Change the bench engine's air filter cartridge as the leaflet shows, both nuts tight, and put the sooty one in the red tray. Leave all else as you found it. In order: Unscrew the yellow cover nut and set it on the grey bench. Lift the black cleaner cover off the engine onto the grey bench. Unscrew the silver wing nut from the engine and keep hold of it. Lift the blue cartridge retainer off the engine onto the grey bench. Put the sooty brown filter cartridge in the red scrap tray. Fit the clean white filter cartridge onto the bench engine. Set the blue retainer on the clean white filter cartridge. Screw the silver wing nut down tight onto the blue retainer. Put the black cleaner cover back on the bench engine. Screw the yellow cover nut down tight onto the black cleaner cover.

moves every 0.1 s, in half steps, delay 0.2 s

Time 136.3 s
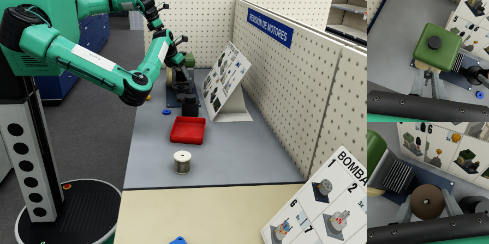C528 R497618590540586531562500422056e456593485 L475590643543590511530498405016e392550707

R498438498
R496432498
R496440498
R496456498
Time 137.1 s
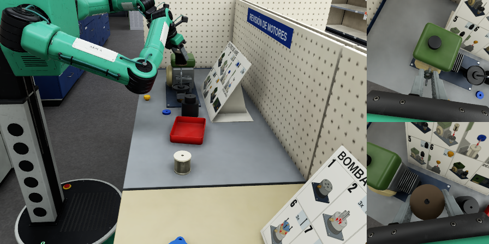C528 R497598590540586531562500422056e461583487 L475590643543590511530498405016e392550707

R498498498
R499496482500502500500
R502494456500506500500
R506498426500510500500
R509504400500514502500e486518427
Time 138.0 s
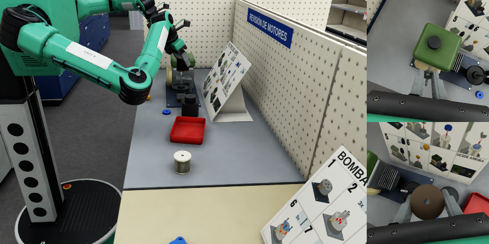C528 R500600565542587526552500414056e457587467 L475590643543590511530498405016e392550707

R512530388498516500500
R510530388498516500500
R510534388500516500500
R510536390500516500500
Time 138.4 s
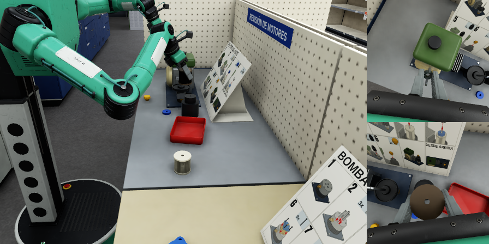C528 R503606544545587521543500410056e451590452 L475590643543590511530497405016e391550707

R509544396500518500500
R509560406500520500500
R508576426500520498500
R505586448500518498500
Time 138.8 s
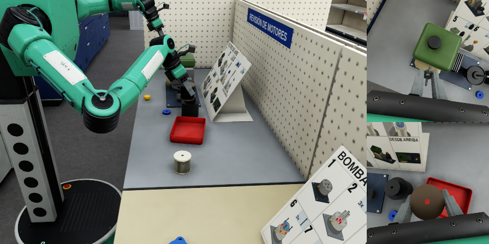C528 R505618520547587515529500404056e437593432 L475590643543590511530498405016e391550707

R502580470500514498500
R501562488500510498500
R498536496500506500500
R498514500
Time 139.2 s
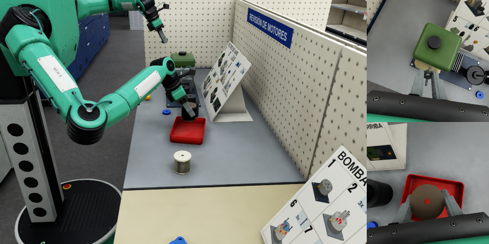C528 R506634513549586510519500402056e430599429 L475590643543590511530498405016e391550707

hold
hold
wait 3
R498498500
hold
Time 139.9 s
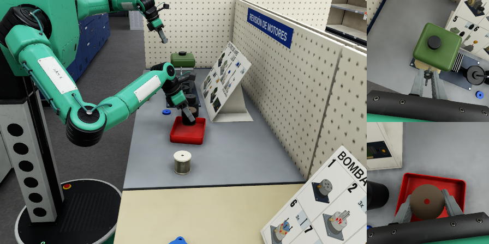C528 R506636513549587509518500402056e430599429 L475590643543590511530498405016e391550707

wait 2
R498520500
R498540500
R498546498
R500538498500500498500
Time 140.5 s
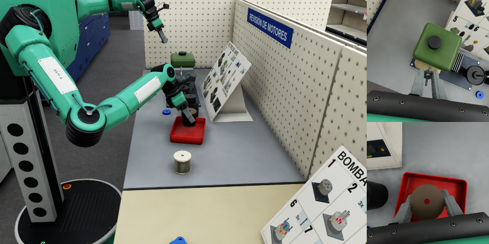C528 R506641513549587509518500402056e429601430 L475590643543590511530498405016e391550707

R498530498
R496522498
R498510500
hold
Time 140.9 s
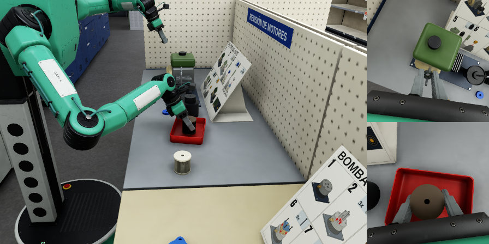C528 R506647513550586509518500402056e427603430 L475590643543590511530498405016e391550707

hold
hold
R498502500500500500522
hold
hold
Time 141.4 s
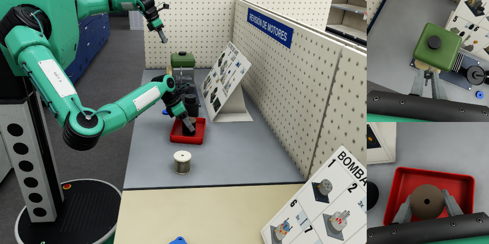C528 R506648513550586509518500402057e427604431 L475590643543590511530498405016e391550707

hold
hold
hold
hold
R490474497
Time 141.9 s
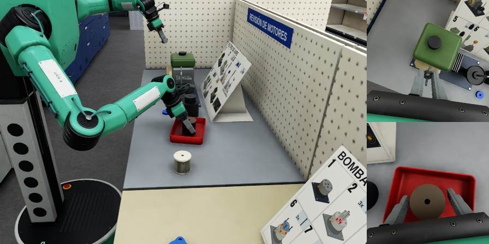C528 R506648513550586509518500402078e427604431 L475590643543590511530498405016e391550707

R482448495
R474422493502502500500
R469414484502504500500
R473434450500512502500
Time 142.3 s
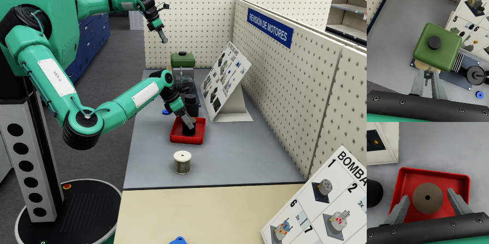C528 R503639512550586509517500401078e427601428 L475590643543590511530498405016e391550707

R481466413500520502500
R484488393500522502500e455464438
R484496387500522502500
R482500391500522502500
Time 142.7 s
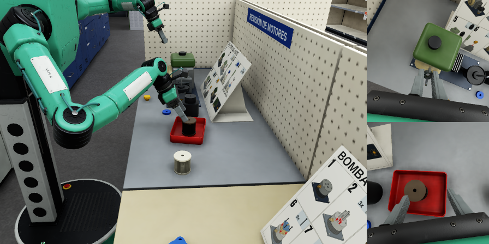C528 R499630500550587504507500400078e424596422 L475590643543590511530497405016e391550707

R484502391500522500500
R484502391500522500500
R484502393500520500500
R487504397498522500500
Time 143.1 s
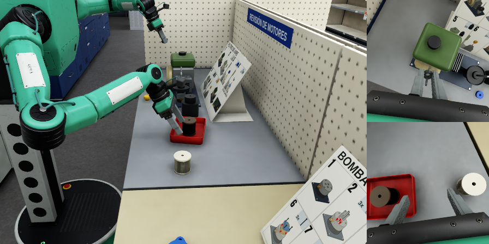C528 R496630474549587495489501401078e409586405 L475590643543590511530498405016e391550707

R493508405498522498500
R502512430500518498500
R506514454500510500500
R505510480500504500500
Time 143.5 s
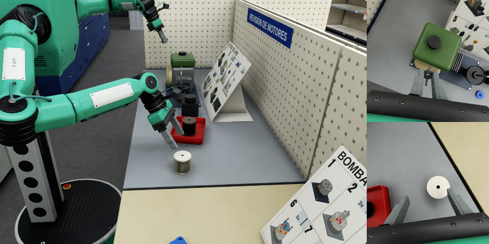C528 R494632456549587488476500403078e401580399 L475590643543590511530498405016e391550707

R502504494
hold
hold
hold
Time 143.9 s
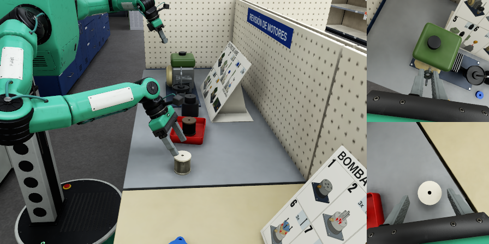C528 R496634452548587487473500404078e399578398 L475590643543590511530498405016e392550707

hold
hold
R498498502 L498498500
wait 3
R502522496498500500500
R506544492e508514508
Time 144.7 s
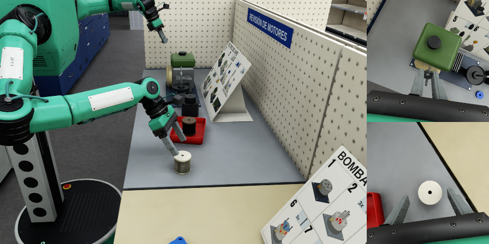C528 R496634452548587487473500404078e399579398 L475590643543590511530498405016e392550707

R511556491
R515552491500502500500
R512542495
R508526496
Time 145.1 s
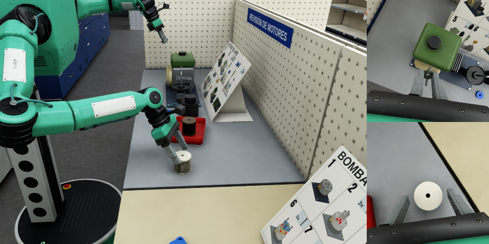C528 R498644450548587486473500404078e400582400 L475590642543590511530498405016e392550707

R502512498
hold
hold
R498498500500500500460
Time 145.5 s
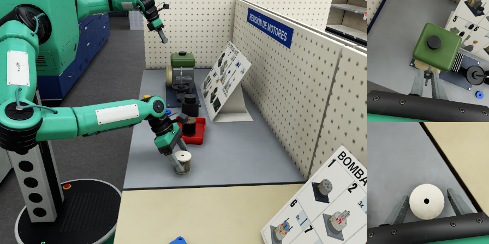C528 R499648450548587486472499404078e401584401 L475590643543590511530498405016e392550707

R498498500500500500460
R498498500500500500460
R498498500500500498490
R498498500500500498490
R498498500500500500490
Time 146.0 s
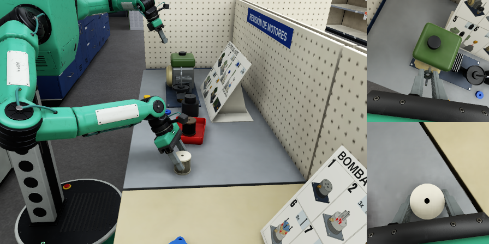C528 R499648450548587486472499404057e401584401 L475590643543590511530498405016e392550707

hold
hold
hold
hold
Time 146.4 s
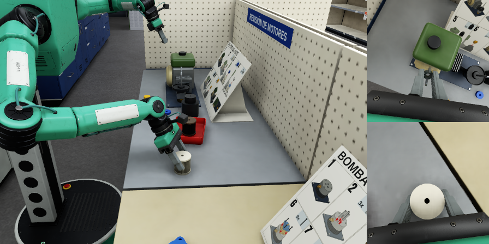C528 R499648450548587486472500404057e401584401 L475590643543590511530498405016e392550707

R498470502500498500500
R498440502500494500500
R498410504500488502500
R497396510500484504500
R497394528500480504500
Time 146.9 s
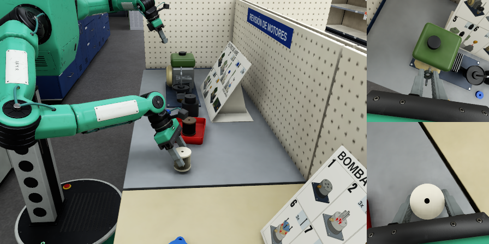C528 R499640450548587487475499403057e400580399 L475590642543590511530498405016e392550707

R497404550500478502500
R498422576500478502500
R497442596500478502500
R496462606500480504500e568526542
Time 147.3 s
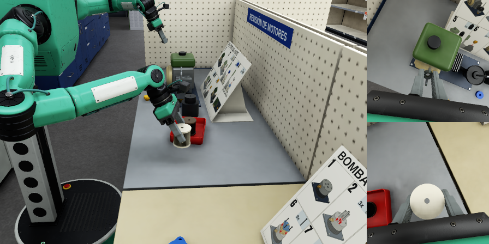C528 R499622456548588493488499401057e403576399 L475590642543590511530498405016e392550707

R496474610502480502500
R496478612502482502500
R496480612500482500500
R496480612500482500500
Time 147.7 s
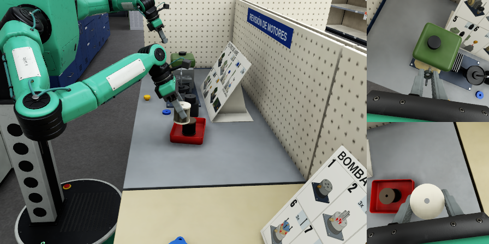C528 R499612480546589501505499400057e419582409 L475590643543590511530498405016e392550707

R496480614502482500500
R496480612502480500500
R496480612500480500500
R496480612500482500500
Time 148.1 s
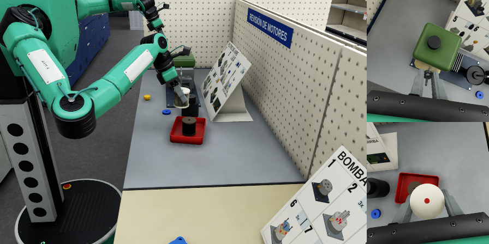C528 R499608504545589508518500402057e433587424 L475590643543590511530498405016e392550707

R496480612502482500500
R496480612502482498500
R496478610502482498500
R494480610502482498500
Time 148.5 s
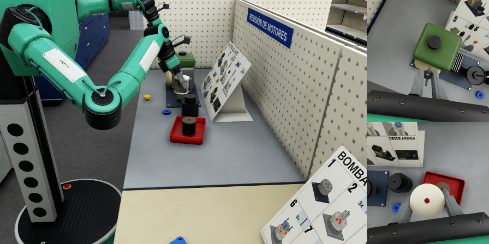C528 R498604528543589514531500405057e446589441 L475590643543590511530498405016e392550707

R494478610502480498500
R494478612502480498500
R496478610502482498500
R496480610502482496500
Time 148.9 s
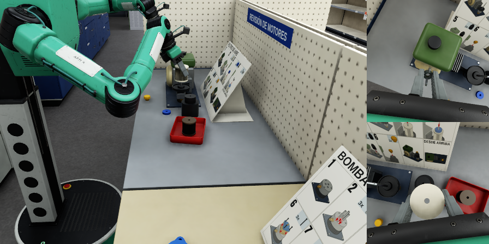C528 R498601549542588520542500409057e453588455 L475590643543590511530498405016e391550707

R496480610502482496500
R494480608502482496500
R495486604502482496500
R496516576502486498500
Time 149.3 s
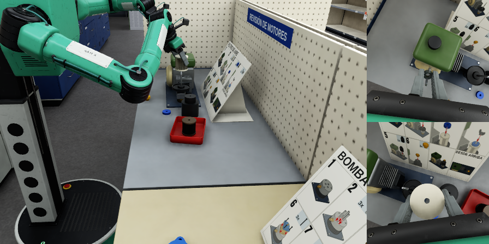C528 R497597576540588526555500417057e461584479 L475590643543590511530498405016e392550707

R498546542502492498500
R499564514
R498566500
R498556496
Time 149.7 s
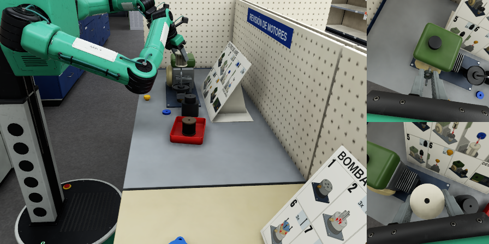C528 R497602591539587531562499422057e460586487 L475590643543590511530497405016e392550707

R498544498
R498522498
hold
R498498498
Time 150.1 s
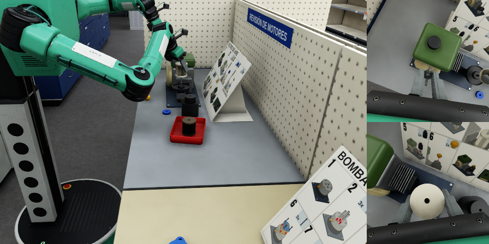C528 R497613591539587531562500422057e458591486 L475590643543590511530498405016e392550707

hold
R498498498
hold
R498498496
R496498494
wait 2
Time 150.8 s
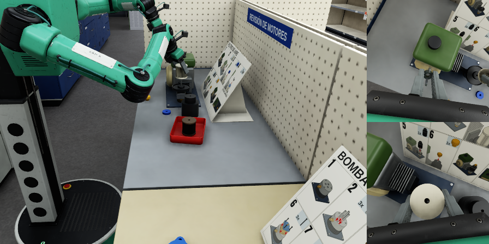C528 R497614591539587531562500422057e458591485 L475590643543590511530498405016e392550707

hold
R498504498
R498510496
R498516496
R498520496
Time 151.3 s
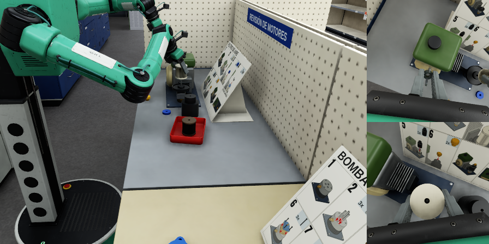C528 R497615590539587531562500422057e457592485 L475590643543590511530498405016e392550707

R498526498
R498530498
R498532498
R498532498
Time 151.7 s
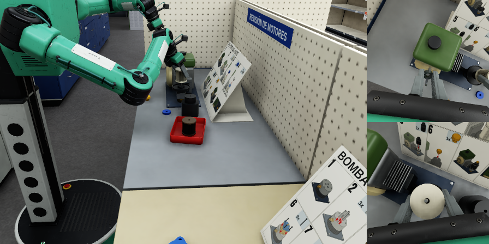C528 R497619590539587531562500422057e457593484 L475590643543590511530498405016e392550707

R498526498
R498520498
R498510498
hold
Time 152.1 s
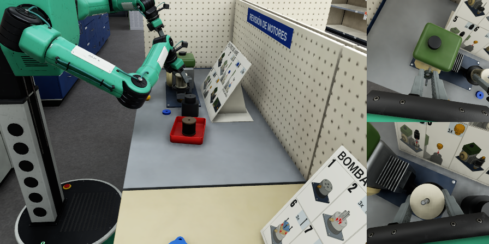C528 R497627590539587531562500422057e455597484 L475590643543590511530498405016e392550707

hold
R498504498500500500522
hold
hold
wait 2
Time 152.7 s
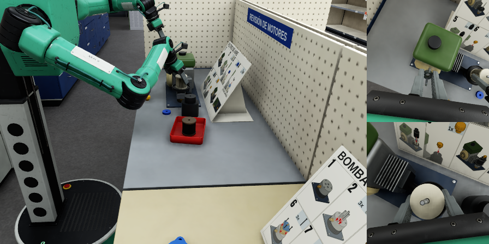C528 R497627590539587531562500422057e455597484 L475590643543590511530498405016e392550707

R498500498
hold
hold
hold
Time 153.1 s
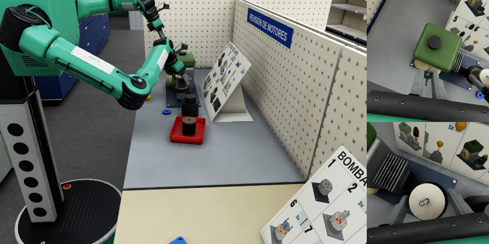C528 R497628590539587531562500422079e454597484 L475590643543590511530498405016e392550707

hold
R492474494
R485448487
R477420481
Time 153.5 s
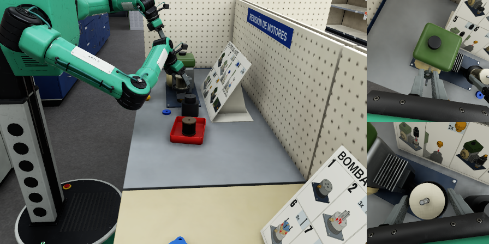C528 R497628590539587531562500422079e454597484 L475590643543590511530498405016e392550707

R471412476500500500481
R468422466500502500500
R462452454
R457496438500504502500
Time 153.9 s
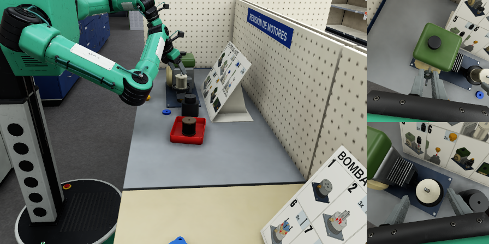C528 R491610585540586531562500421060e458591480 L475590643543590511530497405016e392550707

R456538426500506502500
R454562421498506500500
R456568426498506500500
R461576436500506500500
